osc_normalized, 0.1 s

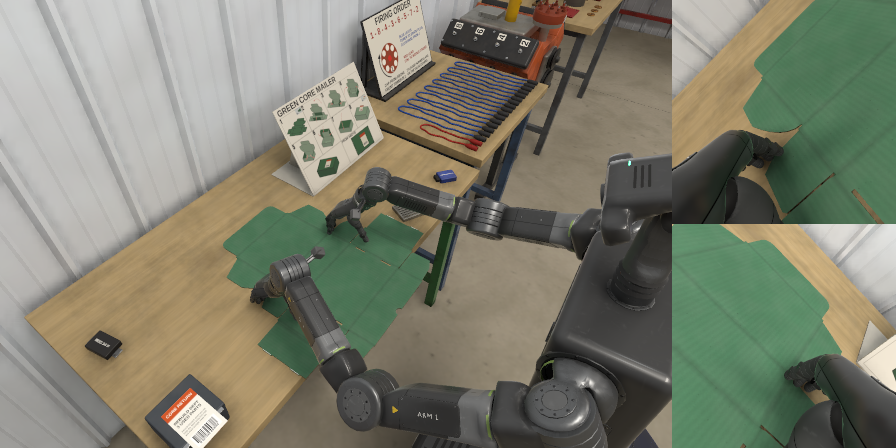R 660 -148 825, -15 -2 -99, 98 15 -15, 96, tips 15 -12 123, 21 106 124, 4 106 125, -13 107 122, -28 104 102. L 660 159 824, -15 2 -99, -98 13 15, 96, tips 15 12 123, 21 -106 124, 3 -110 125, -13 -107 122, -28 -104 102. Base. Camera 152 624 1796, 41 -57 -71, -82 -58 0

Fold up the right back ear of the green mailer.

[-0.001, 0.002, 0.001, 0.000, 0.000, 0.000, -1.00, 0.000, 0.000, 0.000, 0.000, 0.000, 0.000, 0.000, 0.000, 0.000, 0.000, 0.000, 0.000, 0.000, 0.000, 0.000, -0.001, 0.002, 0.000, 0.000, 0.000, 0.000, -1.00, 0.000, 0.000, 0.000, 0.000, 0.000, 0.000, 0.000, 0.000, 0.000, 0.000, 0.000, 0.000, 0.000, 0.000, 0.000, -0.058, 0.059, -0.025]
